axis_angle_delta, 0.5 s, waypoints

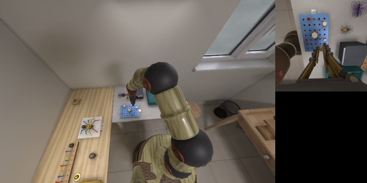R 478 255 121, 0 0 -100, 99 12 0, 13. Base. Camera 49 197 952, 57 2 -82, 3 -100 0

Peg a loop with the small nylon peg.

position: -8.4 0.9 -5.1; rotation: 0.24 0.97 -0.09 0.5; gripper: 0.8
base: 0.0 0.0 0.0
